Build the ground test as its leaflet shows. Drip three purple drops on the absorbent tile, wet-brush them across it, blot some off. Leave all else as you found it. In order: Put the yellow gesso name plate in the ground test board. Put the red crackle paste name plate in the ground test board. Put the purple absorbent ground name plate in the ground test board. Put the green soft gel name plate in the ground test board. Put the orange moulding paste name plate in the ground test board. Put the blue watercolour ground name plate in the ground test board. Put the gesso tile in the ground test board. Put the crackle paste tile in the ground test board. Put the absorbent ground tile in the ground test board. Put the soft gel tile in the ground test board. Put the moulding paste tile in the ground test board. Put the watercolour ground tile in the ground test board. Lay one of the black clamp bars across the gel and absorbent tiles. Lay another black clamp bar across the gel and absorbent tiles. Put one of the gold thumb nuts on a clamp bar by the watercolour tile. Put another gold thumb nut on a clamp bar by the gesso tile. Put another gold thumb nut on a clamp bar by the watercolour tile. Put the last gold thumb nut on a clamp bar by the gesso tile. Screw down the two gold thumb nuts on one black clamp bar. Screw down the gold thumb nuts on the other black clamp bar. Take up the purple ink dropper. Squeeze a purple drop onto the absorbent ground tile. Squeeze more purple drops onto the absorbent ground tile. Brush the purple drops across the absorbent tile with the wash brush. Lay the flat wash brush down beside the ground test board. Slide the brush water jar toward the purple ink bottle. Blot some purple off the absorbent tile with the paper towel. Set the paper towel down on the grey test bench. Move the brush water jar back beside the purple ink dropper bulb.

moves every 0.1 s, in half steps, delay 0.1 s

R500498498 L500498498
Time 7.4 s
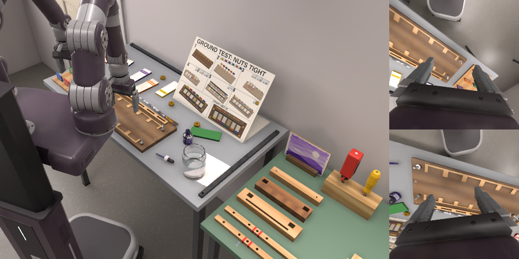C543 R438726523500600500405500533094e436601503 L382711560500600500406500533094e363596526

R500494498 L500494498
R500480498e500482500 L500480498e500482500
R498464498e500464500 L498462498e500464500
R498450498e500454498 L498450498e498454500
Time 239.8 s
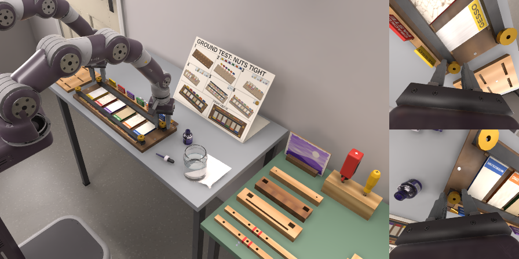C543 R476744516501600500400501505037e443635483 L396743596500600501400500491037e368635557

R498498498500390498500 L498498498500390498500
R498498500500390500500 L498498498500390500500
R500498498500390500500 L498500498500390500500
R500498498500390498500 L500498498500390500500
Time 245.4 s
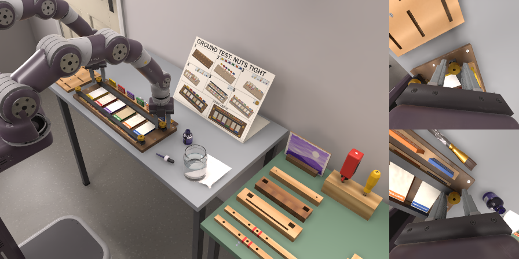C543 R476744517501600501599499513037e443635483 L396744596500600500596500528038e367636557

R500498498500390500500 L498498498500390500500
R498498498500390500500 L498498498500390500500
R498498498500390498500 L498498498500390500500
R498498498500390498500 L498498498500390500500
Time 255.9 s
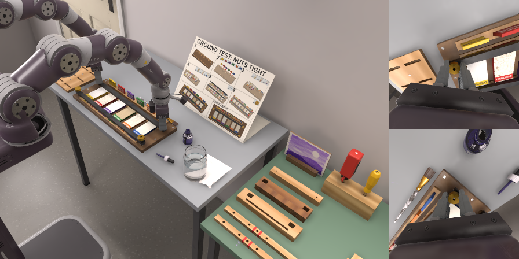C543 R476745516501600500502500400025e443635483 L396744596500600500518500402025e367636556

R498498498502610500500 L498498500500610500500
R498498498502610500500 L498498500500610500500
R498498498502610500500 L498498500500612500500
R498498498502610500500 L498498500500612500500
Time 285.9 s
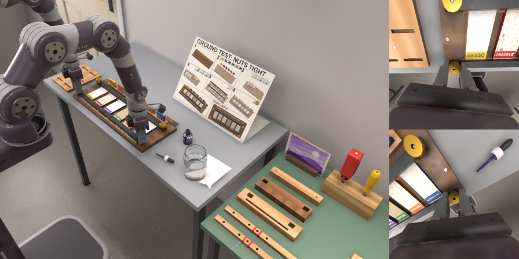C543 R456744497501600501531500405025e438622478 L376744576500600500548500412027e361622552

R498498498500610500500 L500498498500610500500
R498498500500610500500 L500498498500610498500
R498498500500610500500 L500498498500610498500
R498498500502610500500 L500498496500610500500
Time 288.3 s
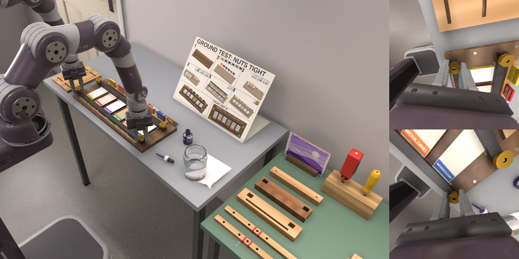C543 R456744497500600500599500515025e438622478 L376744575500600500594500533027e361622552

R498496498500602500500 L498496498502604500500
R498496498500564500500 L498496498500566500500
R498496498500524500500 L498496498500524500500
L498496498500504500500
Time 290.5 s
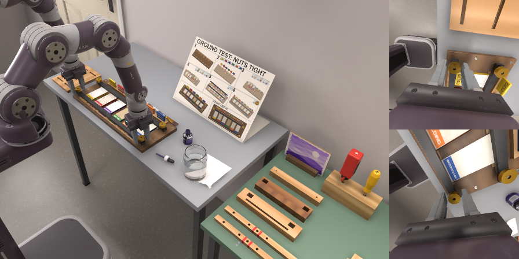C543 R456744497500600500580500560037e438622478 L376744575500600501568499574037e361622552

R498498498500390500500 L500498498500390500500
R498498498500390500500 L500498498500390500500
R498498498500390500500 L498498498500390500500
R500498498500390500500 L498498498500390500500
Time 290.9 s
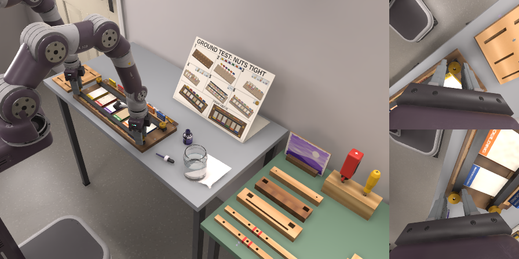C543 R456744497501600500511500599037e438622478 L376743575500600501493499600037e361622552

R500498498500390500500 L498498500500390500500
R500498500500390500500 L500498500500390500500
R498498500500390500500 L500498498500390500500
R498498498500390500500 L500498498500390498500
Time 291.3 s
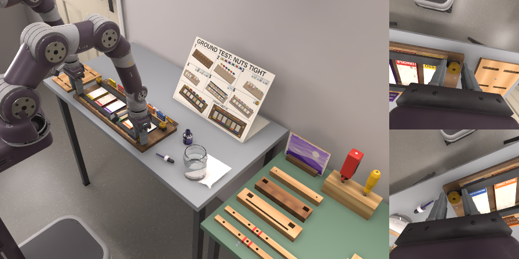C543 R456744497500600500435500576037e438622478 L376744576500600501422500563037e361622552

R498500498500390500500 L498498498500390498500
R500500498500390498500 L498498498500390500500
R500498498500390498500 L498498498500388500500
R498498498500390500500 L500498498500390500500
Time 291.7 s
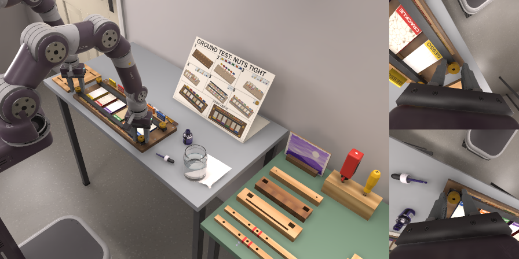C543 R456745497501600501400500505037e438622478 L376744575500600501401500487037e361622552

R498498498500390500500 L498498498500390500500
R500498498500390500500 L498498498500390500500
R500498498500390500500 L498498498500390500500
R498498498500390498500 L500498500500390500500
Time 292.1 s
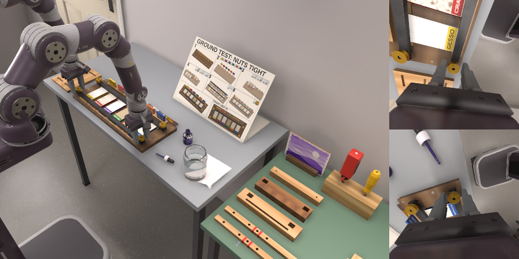C543 R456744497500600501428501431037e438622478 L376744575500600500442500419037e361622552

R498498498500390498500 L500498500502390500500
R498498500500390500500 L500498498502390500500
R498498500500390500500 L498498498500390498500
R500498498500396500500 L498498498500396498500
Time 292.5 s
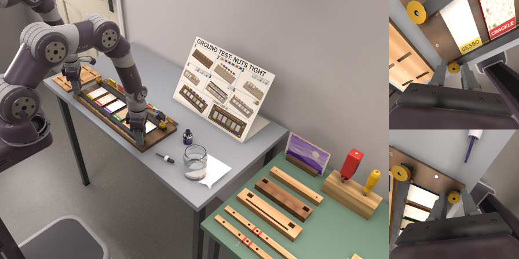C543 R456744497500600500500500400037e438622478 L376744575500600500519500402037e361622552

R500498498500436500500 L498498498500436500500
R498500498500476500500 L500498498500478500500
L500498498500496500500
R498498498
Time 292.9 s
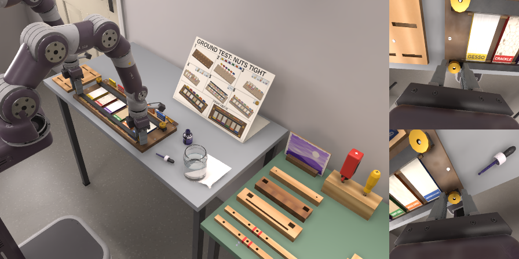C543 R456744497500600500548500413037e438622478 L376743575501600500563500423037e360622552

hold
hold
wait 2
L500500500
hold
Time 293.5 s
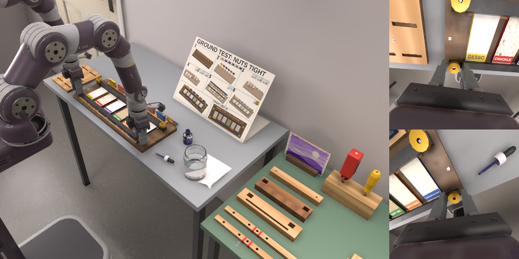C543 R456744497500600500548500412037e438622478 L376743575501600500564500423037e360622552

L498500498
hold
hold
R500498498502506500463 L500498498500506500463
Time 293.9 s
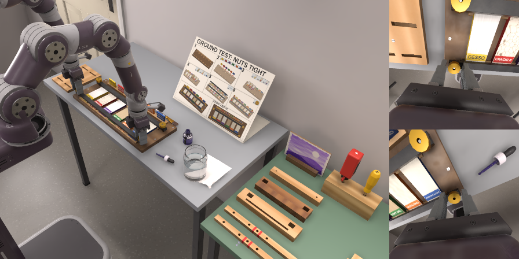C543 R456744497500600500548500412037e438622478 L376744575501600500564500423037e360623552

R500498498502518500500 L500498498500518500500
R498498498500554500500 L500498498502554500500
R498498498500590500500 L500498498500590500500
R498498498500606500500 L500498498500606500500
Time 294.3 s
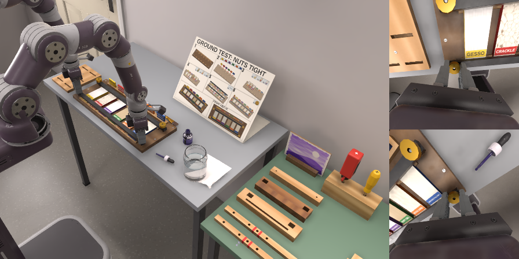C543 R456744497500600501522501403027e438622478 L376744576500600500540500408025e361622552

R498498498500610500500 L500498498500610500500
R498498498500610500500 L500498498500612500500
R498498498500610500500 L500498496500612500500
R498498498500610502500 L500498496500610500500
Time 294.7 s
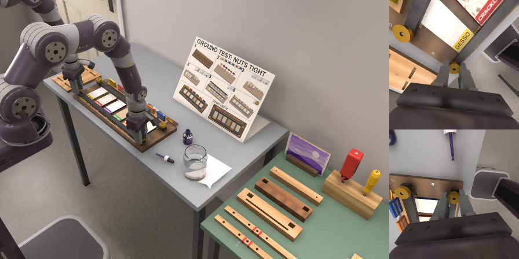C543 R456744497501600500445501416027e438622478 L376744576500600500461500408025e361623552

R498498498502612502500 L500496496500610500500
R498498498502610500500 L500496496500610500500
R498498498500610500500 L498496496500610500500
R498498498500610500500 L498496496500610500500
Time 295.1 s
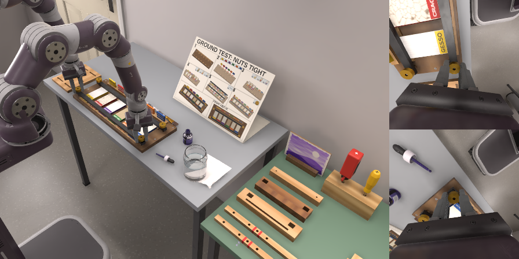C543 R456744497501600501400501493027e438622478 L376744576500600500403500475025e361623552

R498498498500610500500 L498496496500610500500
R498498498502610500500 L498496496500610500500
R498498498502610500500 L498496496500610500500
R498498498500610502500 L498496496500610500500
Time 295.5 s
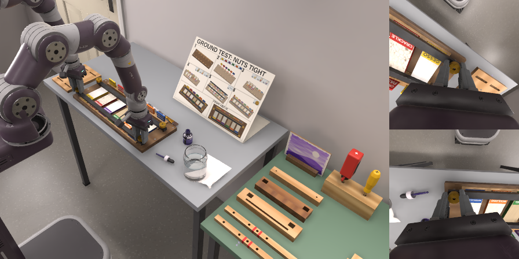C543 R456744497501600501420500560027e438622478 L376744576500600501410500544025e361623552

R498498498500610502500 L498496496500610500500
R498498498502610500500 L498496496500610500500
R498498498502610500500 L498496496500610500500
R498498498502610500500 L498496496500610500500
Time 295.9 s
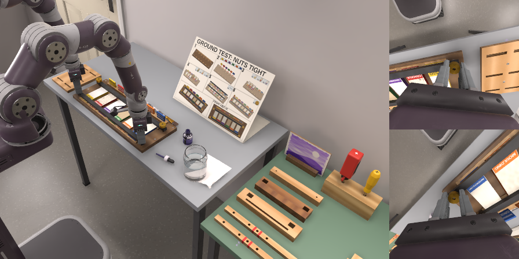C543 R456745497501600500489500599027e438622478 L376744576500600501470499596025e361623552

R498498498502612500500 L498496496500610500500
R498498498502610500500 L496496498500610500500
R498498500502610500500 L496496498500610500500
R498498500502610500500 L498496498500610500500
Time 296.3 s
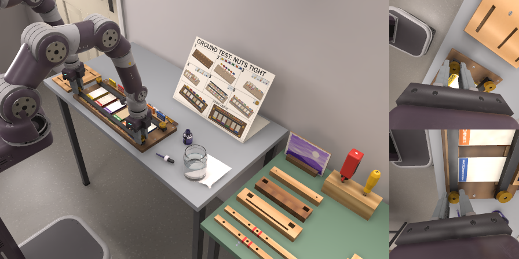C543 R456745497500600500565499576026e438622478 L376744576500600501549499587025e361623552

R498498498500610500500 L498496498500610500500
R498498498500610500500 L498496498500610500500
R498498498500610500500 L498496498500610500500
R498498500502610500500 L498496498500610500500
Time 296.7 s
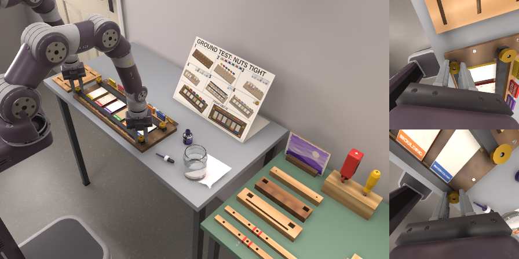C543 R456745497500600500600500495026e438622478 L376744576500600500599499514025e361623552

R498498500502602500500 L498496498500602500500
R498498498500566500500 L498496498500566500500
hold
R498496498500504500500
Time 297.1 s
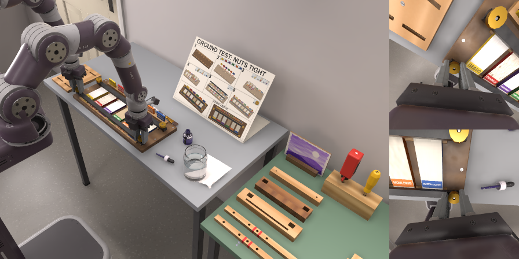C543 R456745497501600501586500448026e438622478 L376744576500600500594500465025e361623552

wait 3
L498494498
hold
hold
R498498498500494500511 L498494498500494500512
R498498498500482500500 L498494498500482500500
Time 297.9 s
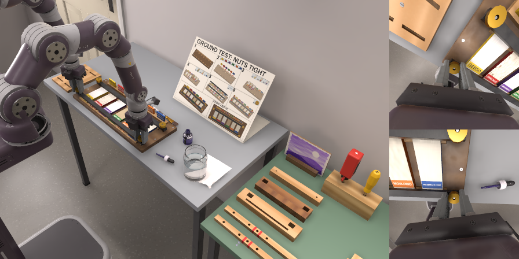C543 R456745497501600501586500448027e438622478 L376744576500600500594500466026e361623552

R500498500500448500500 L498496498500450500500
R500500500500414500500 L500500498500416500500
R500500500500398500500 L500500498500398500500
R498498498500396500500 L500498498500396500500
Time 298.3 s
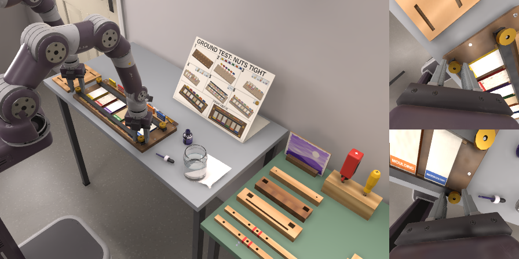C543 R456745497500600500600500501037e438622478 L376744575501600500598499519037e361622552

R498498498500396500500 L498498498500396500500
R498498498500396500500 L498498498500394500500
R500498498500396500500 L498498498500394500500
R500498498500394500500 L498498498500396500500
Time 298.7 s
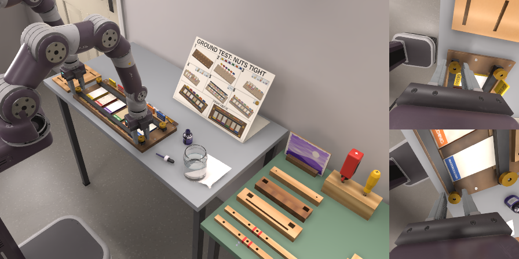C543 R456745497500600500577499563037e438622478 L376744575501600501564499577037e361622552

R500498498500394500500 L500498498500396500500
R498498498500394500500 L500498498500394500500
R498498498500396500500 L498498500500394500500
R498498498500396500500 L498498500500396500500
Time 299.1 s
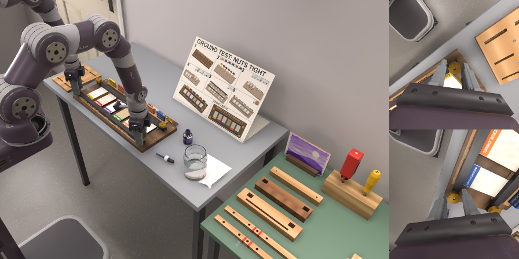C543 R456745497500600500501500600037e438622478 L376744575500600501482499598037e361622552

R500498500500394500500 L498498498500396500500
R500498500500396500500 L500498498500394500500
R500500498500396500500 L500498498500394500500
R498500498500394500500 L500498498500396500500
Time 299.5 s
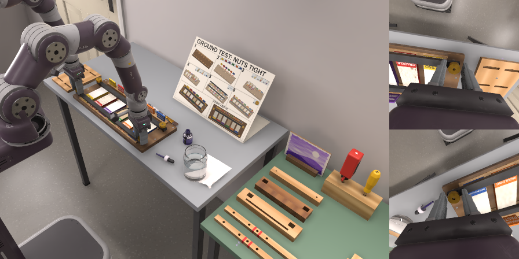C543 R456745497500600500438500579037e438622478 L376744575500600501424499565037e361622552

R498498498500394500500 L498498498500396498500
R498498498500396498500 L498498498500394498500
R498498498500396498500 L498498498500394500500
R498498498500394500500 L498498498500396500500
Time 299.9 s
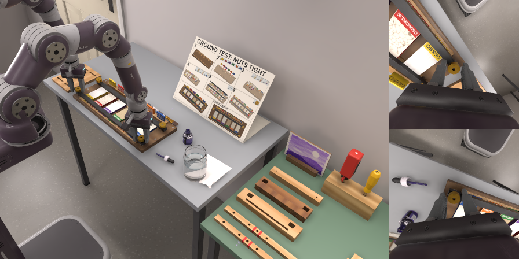C543 R456745497501600501401501513037e438622478 L376744575500600501400500493037e361622552

R500498498500394500500 L500498498500396500500
R500498498500396500500 L500498500500396500500
R500498500500396500500 L500498500500396500500
R500498500500402498500 L498498498500402498500
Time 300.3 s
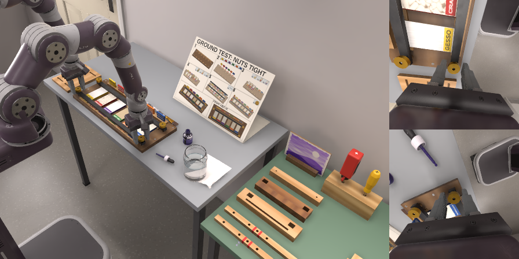C543 R456745497500600501420500439037e438622478 L376744575500600500433500426037e361622552

R498498498500438498500 L498498498500438498500
R498498498500478500500 L498498498500476500500
R498498498
hold
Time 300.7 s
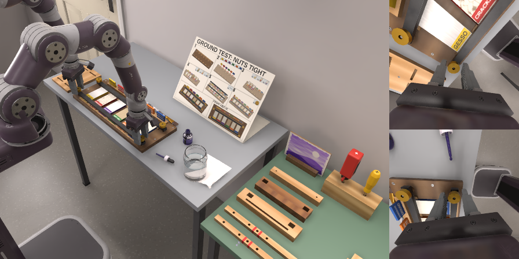C543 R456745497500600501448501414037e438622478 L376744575500600500466500406037e360622552

R498498498500502500463 L500498498502502500463
R498498498500506500500 L500498498502508500500
R500498498500516500500 L498498496500518500500
R500498498500550500500 L498498496500552500500
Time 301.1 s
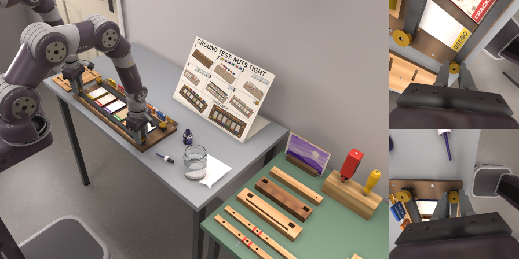C543 R456745497500600500445501416026e438622478 L376744576500600501462501408025e361622552

R500498498500586500500 L498498496500586500500
R500498498500602500500 L498498496500602500500
R498498498500606500500 L498498496500606500500
R498498498500606500500 L498498496500606500500
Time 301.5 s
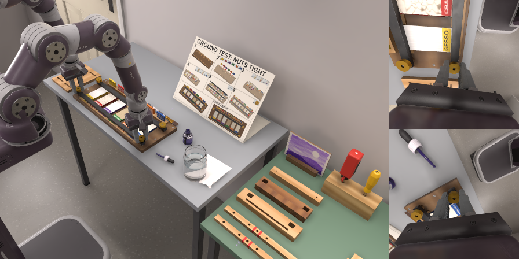C543 R456745497500600500404501473026e438622478 L376744576500600501411501455025e361622552

R498498498502604500500 L498498496500606500500
R498498498502604500500 L498498496500606500500
R498498498500606500500 L498498496500604500500
R498498498500606500500 L498498496500606500500
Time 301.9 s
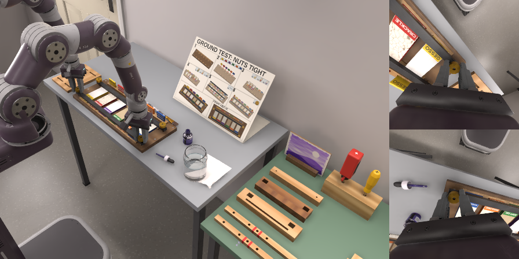C543 R456745497501600501408500539026e438622478 L376744576501600501402500521025e361622552

R498498498500604500500 L498498496500606500500
R498498498502604502500 L498498496500606500500
R498498498502606502500 L498498496500606500500
R498498498502606500500 L498498496500606500500
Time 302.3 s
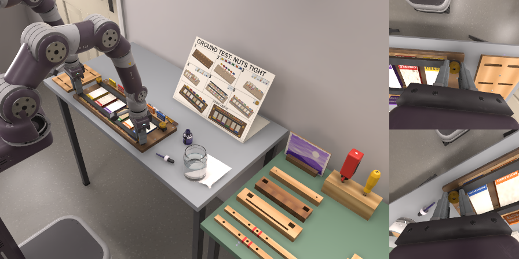C543 R457745497501600500461500592025e438622478 L376744576501600500445500584025e360622552

R498498498502600500500 L498498496500600500500
R498498498502576500500 L498498496500576500500
R498498500502552500500 L498498496500552500500
R498498500502540500500 L498498496500540500500
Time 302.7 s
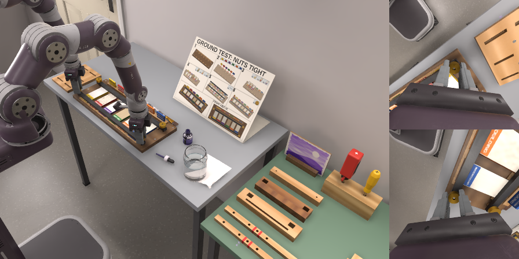C543 R457745497501600500523500597025e438622478 L376744576500600500505500600025e360622552

R498498500502536500500 L498498496500536500500
R498498498500490500500 L498498498500490500500
hold
L498498498500486500500
